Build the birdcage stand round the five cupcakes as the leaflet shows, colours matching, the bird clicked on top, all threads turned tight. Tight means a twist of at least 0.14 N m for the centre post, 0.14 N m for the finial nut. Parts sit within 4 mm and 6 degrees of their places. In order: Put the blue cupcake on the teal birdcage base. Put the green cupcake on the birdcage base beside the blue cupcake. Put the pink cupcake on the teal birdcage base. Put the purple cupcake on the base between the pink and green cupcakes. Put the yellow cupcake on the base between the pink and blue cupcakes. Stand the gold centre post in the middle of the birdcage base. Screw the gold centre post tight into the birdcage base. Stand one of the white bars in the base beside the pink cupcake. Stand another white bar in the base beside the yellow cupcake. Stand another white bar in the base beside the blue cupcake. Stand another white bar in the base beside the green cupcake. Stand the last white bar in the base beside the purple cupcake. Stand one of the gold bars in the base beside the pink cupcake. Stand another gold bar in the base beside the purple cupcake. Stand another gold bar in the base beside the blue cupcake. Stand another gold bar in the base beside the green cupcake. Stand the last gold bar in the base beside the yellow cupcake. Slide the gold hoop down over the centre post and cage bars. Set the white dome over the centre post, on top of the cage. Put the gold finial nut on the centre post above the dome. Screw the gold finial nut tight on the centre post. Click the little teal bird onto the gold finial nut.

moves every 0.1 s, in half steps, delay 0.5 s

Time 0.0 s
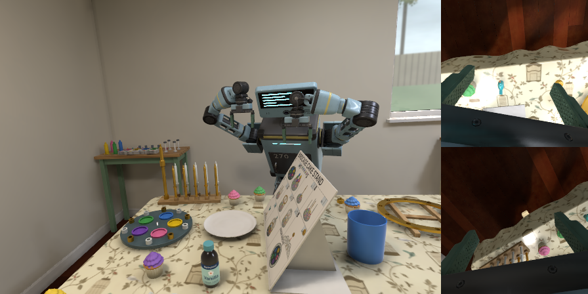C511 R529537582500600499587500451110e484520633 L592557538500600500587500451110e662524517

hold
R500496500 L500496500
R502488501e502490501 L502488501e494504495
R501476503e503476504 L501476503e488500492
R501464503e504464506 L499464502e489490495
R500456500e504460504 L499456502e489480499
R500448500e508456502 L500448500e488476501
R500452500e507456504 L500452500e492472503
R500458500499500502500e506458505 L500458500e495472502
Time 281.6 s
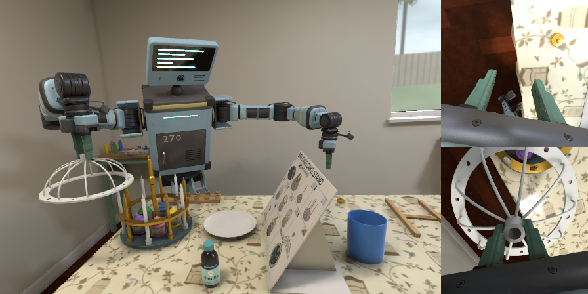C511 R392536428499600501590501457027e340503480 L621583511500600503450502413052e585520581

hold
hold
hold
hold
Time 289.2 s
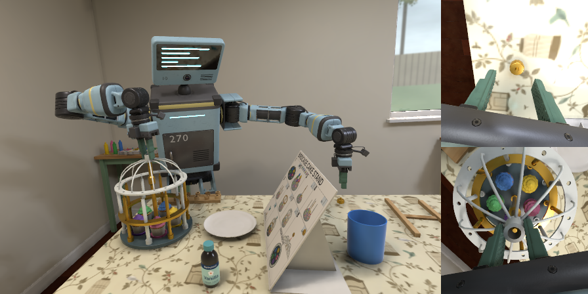C511 R430546459506600505585498447027e354495482 L624597491500600500466500406052e596525560

hold
R497490501500496500500
R497484501
R497480501500502500500
R495482502
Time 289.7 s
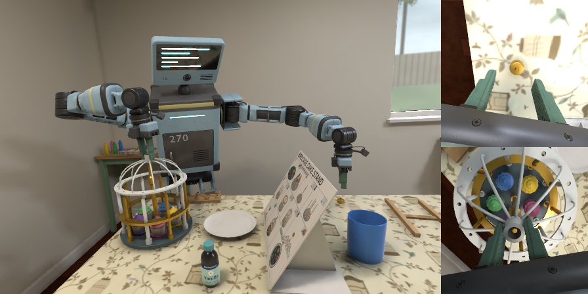C511 R430546459506600505585497448027e354495482 L624597491500600500466500406052e596525560

R497486501500502500500
R500494500
hold
hold
R500500500499502502500
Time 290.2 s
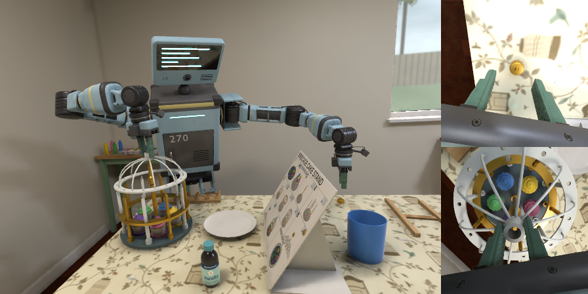C511 R430544459507600506586497448027e354494483 L624597491500600500466500406052e596525560

R502502501501502503500
R504504500502504505500
R505508498
R503510499
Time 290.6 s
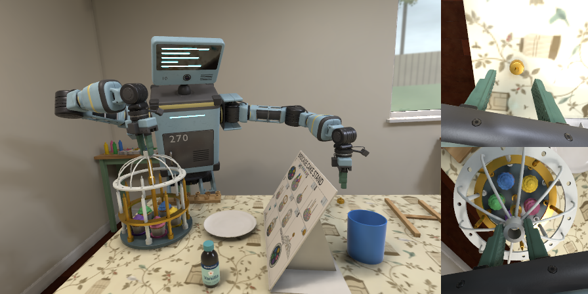C511 R430543459507600506585497448027e353494483 L624597491500600500466500406052e596525560

R500510500
R499510502502500501500
R500508500
R500506500500496500500
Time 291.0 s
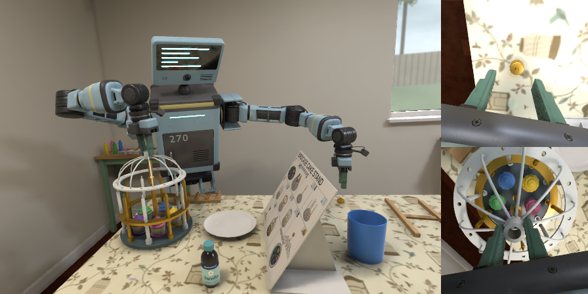C511 R430543459504600506584500446027e355494482 L624597491500600500466500406052e596525560

R500504500
R499502502500500500500
R500500500500504500500
R500500500500506500500
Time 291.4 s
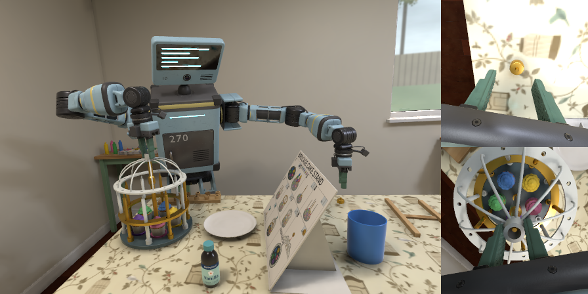C511 R430546459504600506584500446027e355495482 L624597491500600500466500406052e596525560

R500502500500506500500
R500502500500502500500
R498500499500496500500
R498500499500494500500
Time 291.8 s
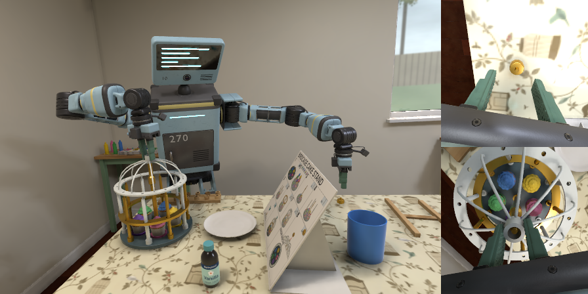C511 R430547459504600507585500447027e355495481 L624597491500600500466500406052e596525560

R500500500498496499500
R500500500498502499500
R500500500498504499500
R500502500
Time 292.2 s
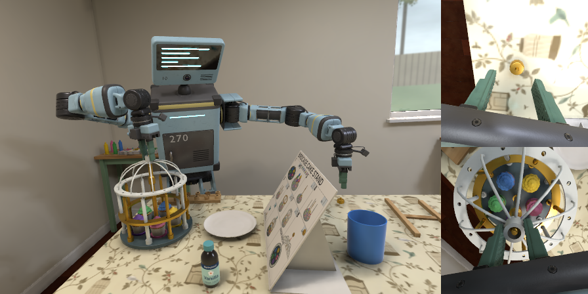C511 R431548459504600506583500445027e355496481 L624597491500600500466500406052e596525560

R499504502
R499506502500498500500
R500508500
R500508500
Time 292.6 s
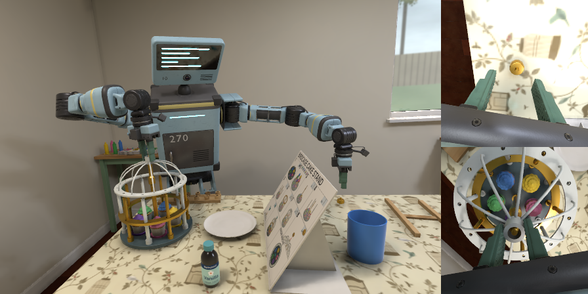C511 R430548459505600506584499446027e355496482 L624597491500600500466500406052e596525560

R500508500
hold
R500498500
hold
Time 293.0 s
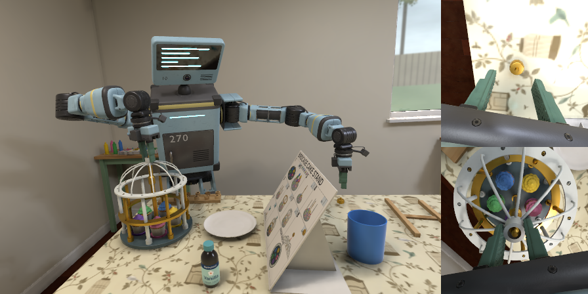C511 R430549459505600505584499446027e354497482 L624597491500600500466500406052e596525560

hold
hold
hold
hold
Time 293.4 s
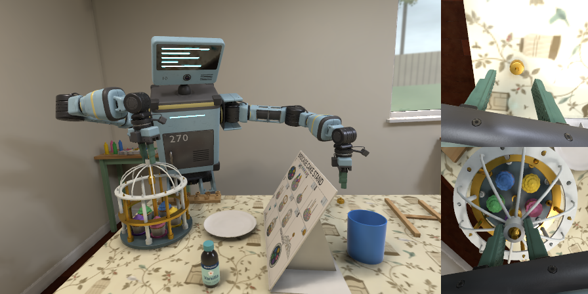C511 R430550459505600505584499446027e354497481 L624597491500600500466500406052e596525560

R500498500500500500519
R500500500
hold
hold
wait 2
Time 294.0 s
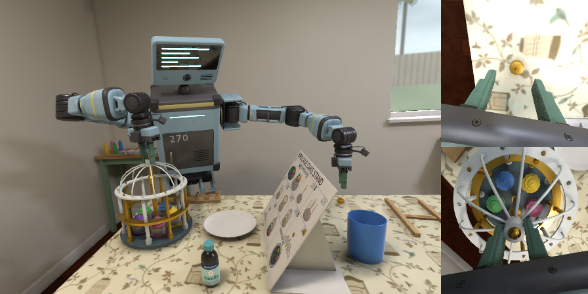C511 R430550459505600505584499446028e354497481 L624597491500600500466500406052e596525560

R500480500 L500514500
R497458501 L500528500
R494440508 L498532499
R485436521499500502500 L497528501
R469448538496500504500 L499518502
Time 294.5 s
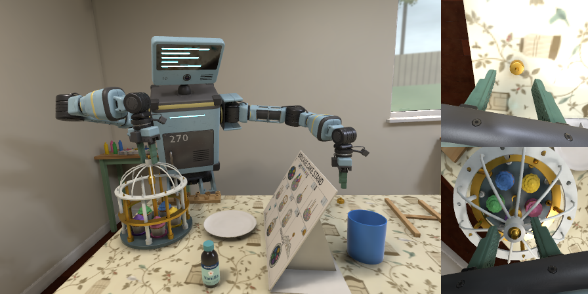C511 R430550459505600505584499446046e354497481 L624597491500600500466500406052e596525560

R459470551493500505500
R460484549493500505500e463486528
R470490537496500504500e473488522
R486496520
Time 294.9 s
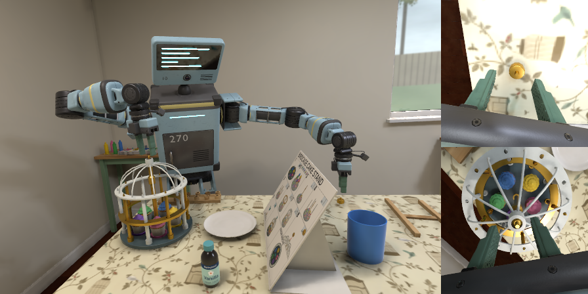C511 R430541461505600505584499446046e354494482 L624603491500600500466500406052e595526559

R495500506
hold
hold
L495514497
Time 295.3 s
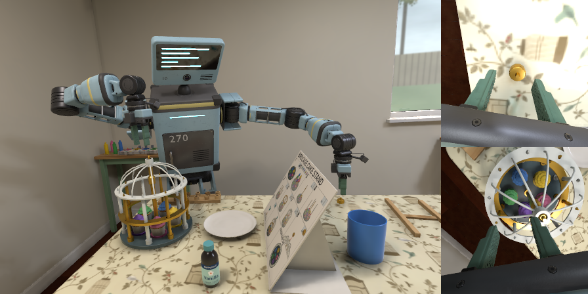C511 R422534470501600500584499446046e347490488 L624604491500600500466500406052e595527559

L490530493
L490542493
L496542496
L498538499
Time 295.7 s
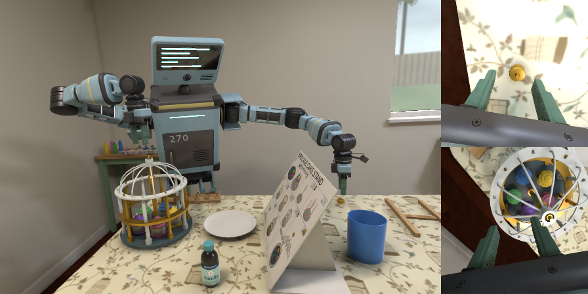C511 R420534472501600500584500446046e345490489 L624604491500600500466500406052e595527559

L500528500
L500514500
L500504500
hold
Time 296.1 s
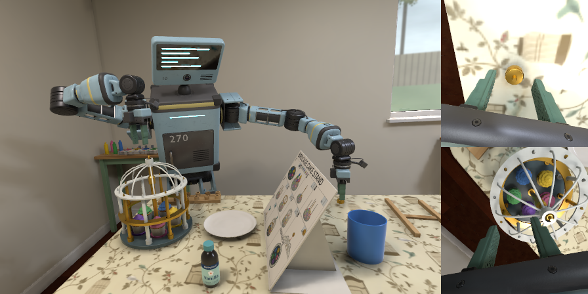C511 R420534472501600500584500446046e345490489 L622611490500600500466500406052e594529557

hold
L502500501
L502500501500500500466
hold
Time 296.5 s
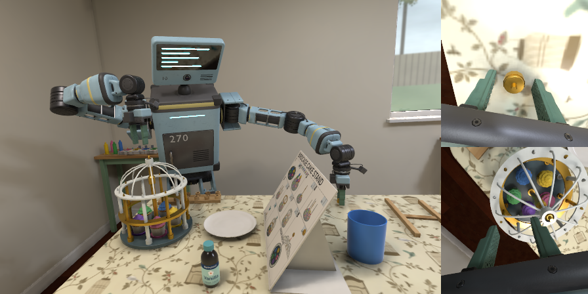C511 R420534472501600500584500446046e345490489 L622616490500600500466500406052e593532555

hold
hold
hold
hold
hold
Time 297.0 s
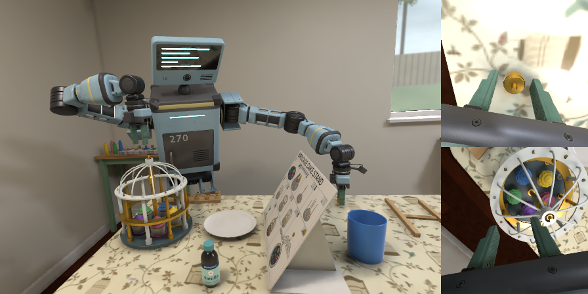C511 R420534472501600500584500446046e345490489 L622616490500600500466500406039e593532555

hold
L499476502
L497448501
L486422502
L469412504500498500500
L450410506500490500500e513458540
L431416508501480503500
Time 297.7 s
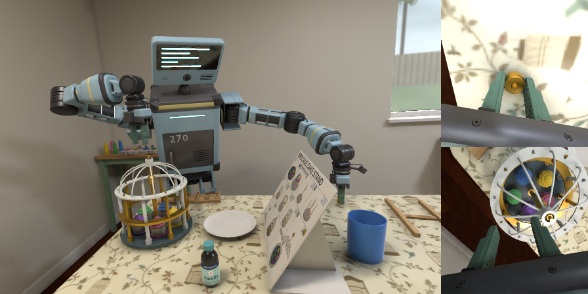C511 R420534472500600500584500446046e345490489 L622614490500600500466500406027e594532556

L417426509501468503500
L409440512500458500500
L402450513500456500500
L397456513501458503500
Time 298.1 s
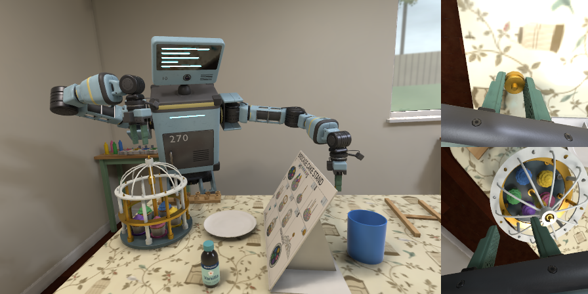C511 R420534472500600500584500446046e345490489 L616596491501600499469500405027e597524564

L393460513501460503500
L393464513499462502500
L391464508499462502500
L392464501501462503500e497492467
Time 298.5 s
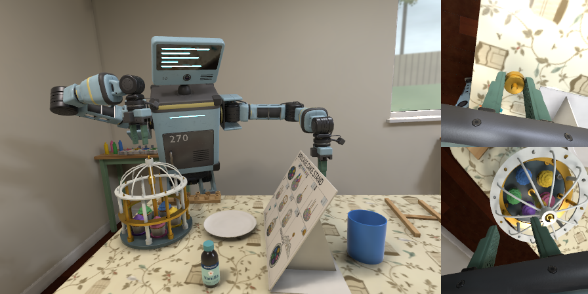C511 R420534472500600500584500446046e345490489 L597582494501600500495500400027e598520571

L390464496501464503500
L392462488500464500500
L393464482502466501500
L395462476501466503500
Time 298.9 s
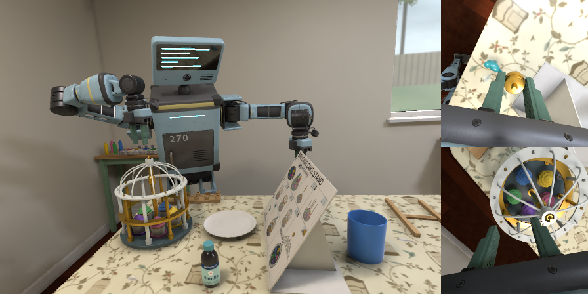C511 R420534472500600500584500446046e345490489 L578575497501600499521499402027e598519571

L398462471499466502500e469486410
L400460467500466500500e464480408
L400460463500460500500e456480406
L402462459499454502500
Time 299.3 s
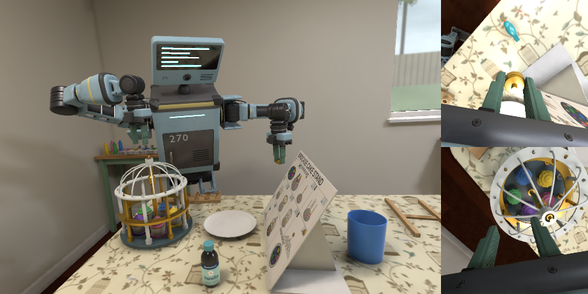C511 R420534472500600500584500446046e345490489 L555567495501600500546499411027e597518562

L405462454499452502500
L405464452500452500500
L406462450498454499500
L406464446497456501500e421470426
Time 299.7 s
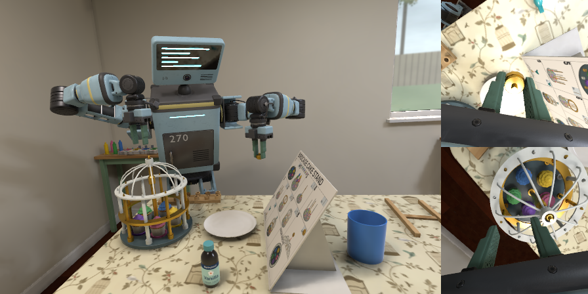C511 R420534472500600500584500446046e345490489 L533558489501600500567500426027e590515543

L410464443497456501500e420464437
L410464443498456499500
L411462441497458501500
L414466439497460501500
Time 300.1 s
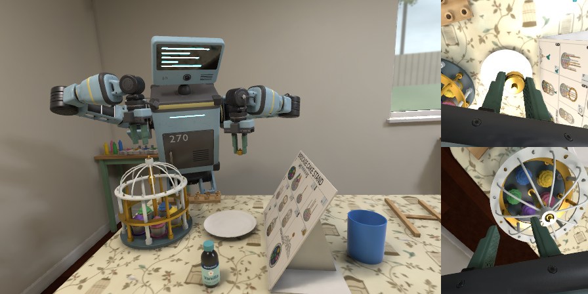C511 R420534472500600500584500446046e345490489 L510549478501600500590499457027e573510519

L421464440497464501500
L425466444498466499500
L439474453498472499500
L457482465497480501500e441482488
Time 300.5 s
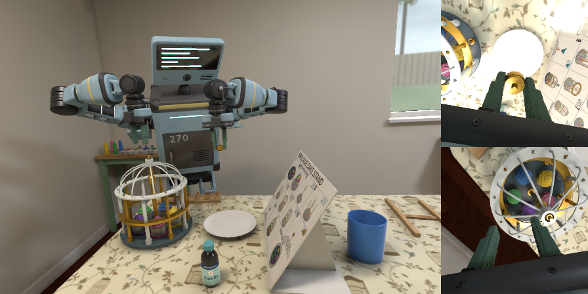C511 R421534472500600500584500446046e345490489 L493542468501600500599499484027e559504508

L479490480497490501500e471488496
L495496493499496502500e493492501
Le500498500
L502502501500500500500
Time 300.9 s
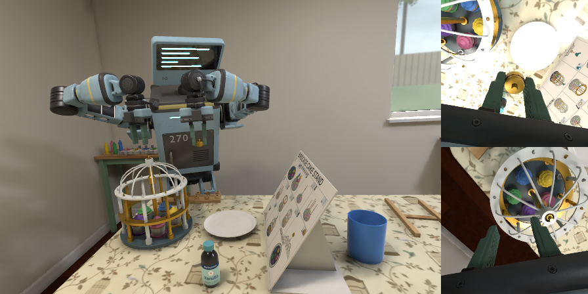C511 R420534472500600500584500446046e345490489 L475535455501600500599499510027e538499500

hold
L500500500
B499497501
B497492502
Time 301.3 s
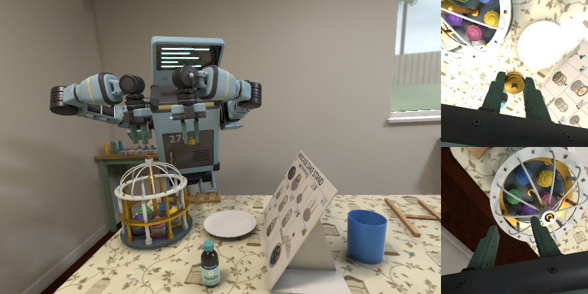C511 R421534472500600500584500446046e345490489 L471533452500600499598500518027e530496498

B495486503
B493480504
B491475505
B490472506
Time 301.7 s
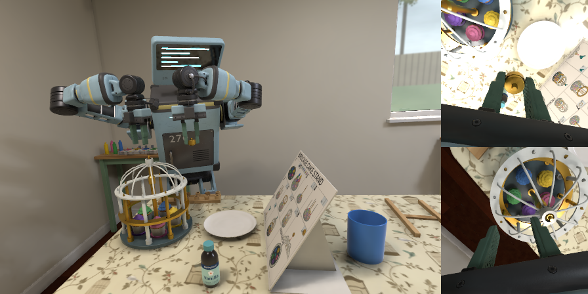C511 R420534472500600500584500446046e345490489 L471533452500600499598500517027e530496498

B489469507
B488466508
B488464508
B487463508
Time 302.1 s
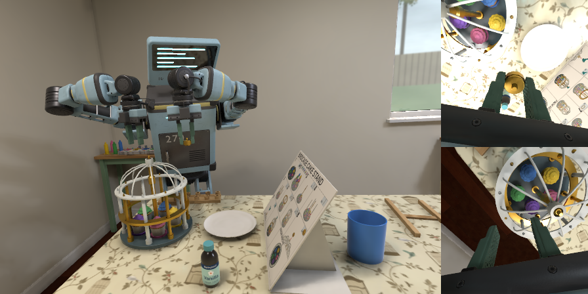C511 R413534473500600500585500447046e338490489 L464533453500600499598500519027e522496501

B487464508
B488466508
B489468507
B490471506
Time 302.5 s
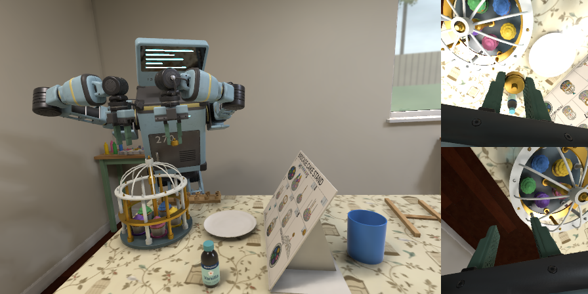C511 R401534474500600500586500449046e325490489 L452533456500600499598500521027e509496504

B491475505
B493480504
B495485503
B497491502
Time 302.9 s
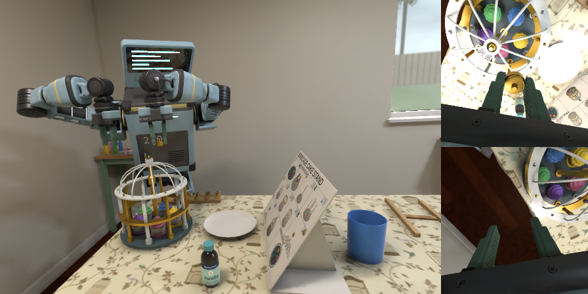C511 R389534475501600500587500451046e314490488 L440533458501600499597500523027e498496507

B499496501
hold
hold
hold
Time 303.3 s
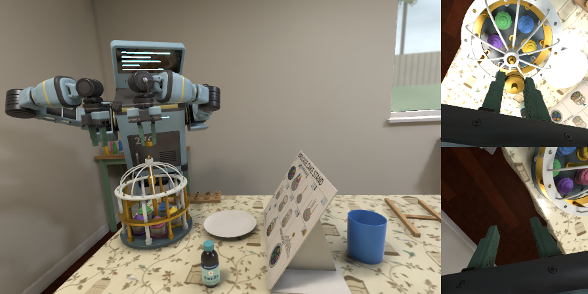C511 R379534476501600500588500452046e304490488 L431533459501600499597500524027e488496510

hold
hold
L499516506502500501500
L498530513
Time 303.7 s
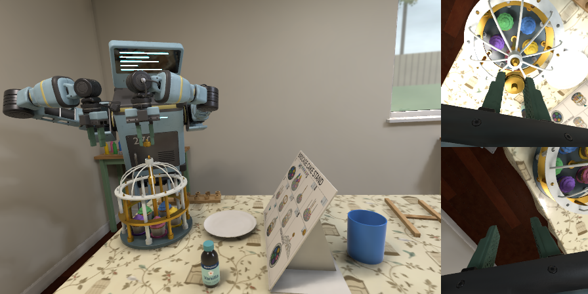C511 R378534476501600500588500452046e302490488 L430533459501600499597500524027e485496510

L498534508502500501500
L498524504
L499514502
hold
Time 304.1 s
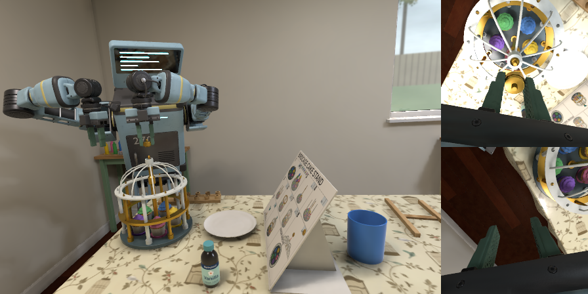C511 R378534476501600500588500452046e302490488 L430534460500600500597500524027e486497510

hold
hold
hold
hold
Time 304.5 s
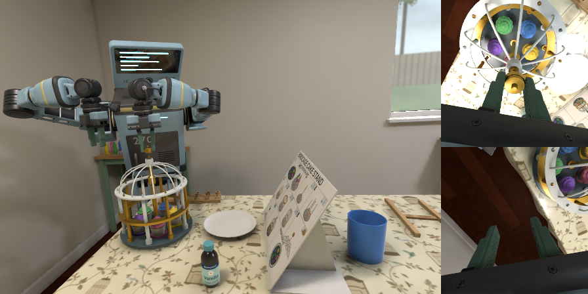C511 R378534476500600500588500452046e302490488 L430540461500600500597500524027e487500510

L501500498
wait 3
L499500502
L496500503
L496502503
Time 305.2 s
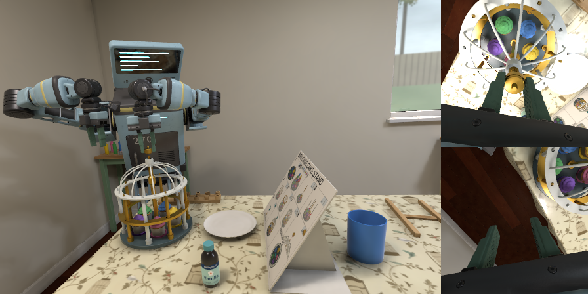C511 R378534476500600500588500452046e302490488 L430540461500600500597500524027e487500510

L496504503
L499506502
L500508500
L500512500
L500512500
L500512500
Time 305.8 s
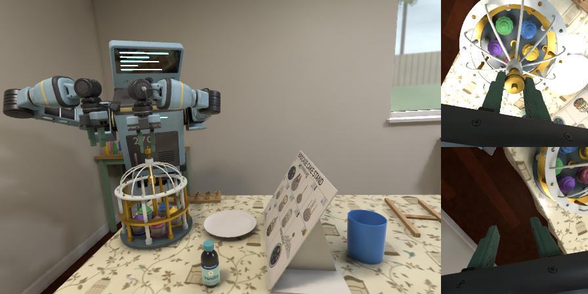C511 R378534476500600500588500452046e302490488 L429540461500600500597500524027e487501510

L500512500
L500510500
L500500500
hold
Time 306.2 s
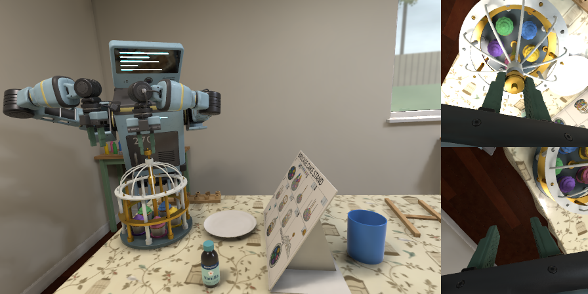C511 R378534476500600500588500452046e302490488 L429542461500600500597500524027e488502509

hold
hold
hold
hold
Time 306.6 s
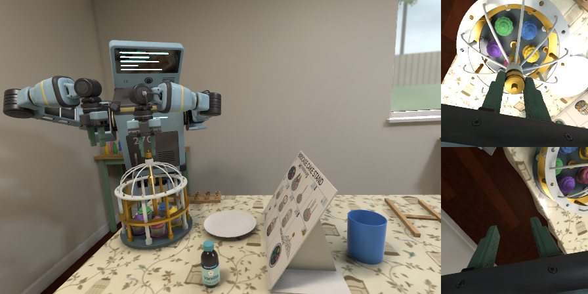C511 R378534476500600500588500452046e302490488 L429544462500600500597500525027e488503509

L498496499
L498492499
hold
L500490500
hold
L500498500
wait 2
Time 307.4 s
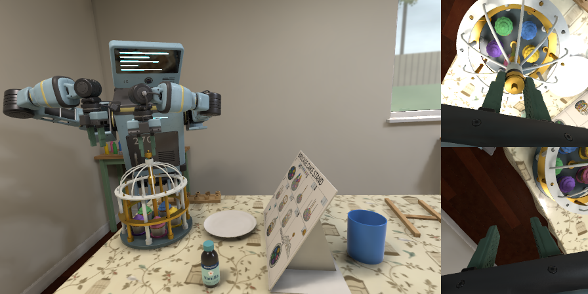C511 R378534476500600500588500452046e302490488 L429544461500600501597500524027e488503509

L500502500
hold
L500502500
hold
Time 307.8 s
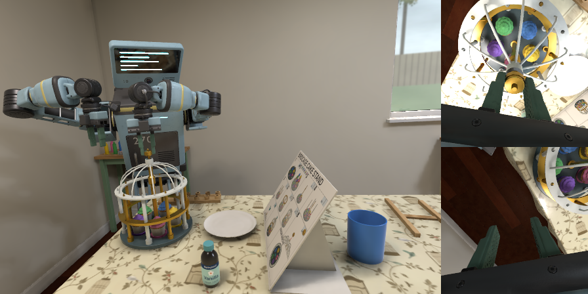C511 R378534476500600500588500452046e302490488 L429542461500600500597500524027e488502509

hold
L500498500
L500494500
L500490500
L500492500
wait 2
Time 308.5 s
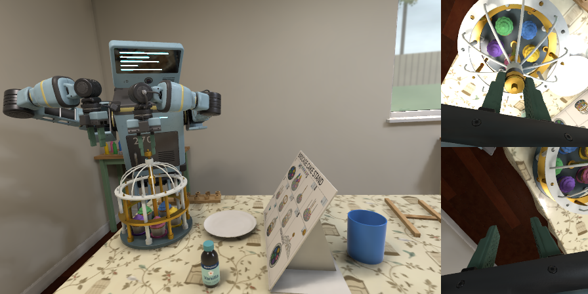C511 R378534476500600500588500452046e302490488 L429543461500600500597500524027e488502509

hold
hold
hold
L499498502
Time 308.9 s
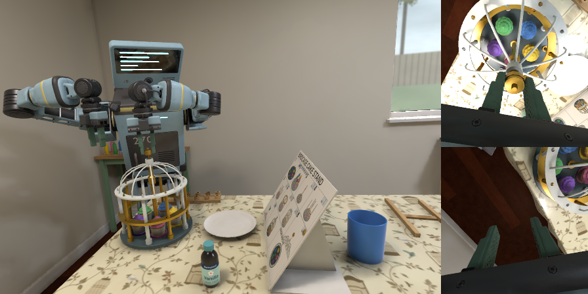C511 R378534476500600500588500452046e302490488 L429541461500600500597500524027e488501509

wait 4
L499502497
hold
L501504498
L500504500
L500506500
L500508500
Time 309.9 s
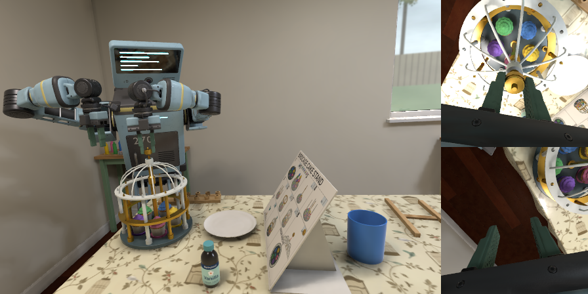C511 R378534476500600500588500452046e302490488 L429541462500600500597500524027e488501510

L500510500
L500500500
hold
hold
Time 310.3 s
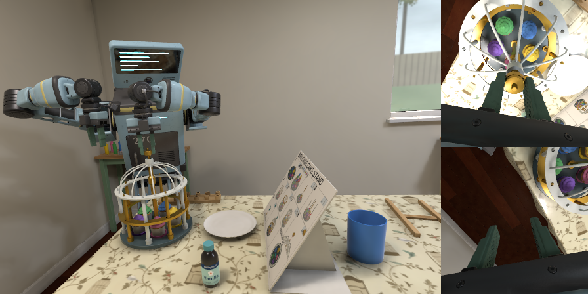C511 R378534476500600500588500452046e302490488 L429542461500600500597500524027e487502509

hold
hold
hold
L500496500
L500492500
